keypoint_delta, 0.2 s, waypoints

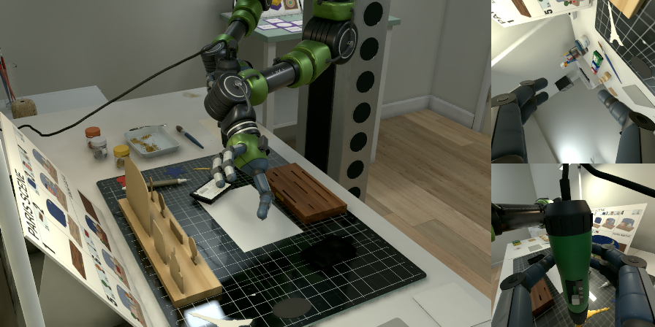R -39 432 1167, -13 0 -99, -99 0 13, 42, tips 0 -30 145, 12 30 146, -12 27 145. L -1 460 749, -5 15 -99, 64 76 8, 75, tips 0 47 146, 12 -46 147, -12 -45 147. Base. Camera 634, 0 47 88, 100 0 0

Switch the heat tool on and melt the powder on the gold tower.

R498500499484500502513499498t500530490i500478494m500478493 L500500499496497500502504500t500500500i500500500m500500500 B500500500
